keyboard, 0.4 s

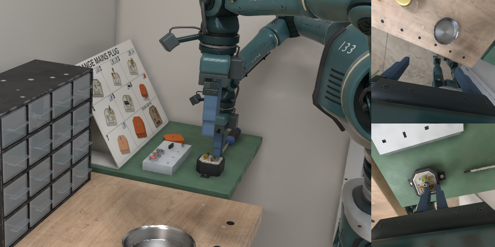R 135 639 1583, 0 100 0, 31 0 95, 14. L 71 353 1030, 0 100 0, 13 0 99, 110. Base. Camera 694, 2 34 94, 100 -7 0

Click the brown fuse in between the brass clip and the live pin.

R> a46 r13 w2 e22 z20
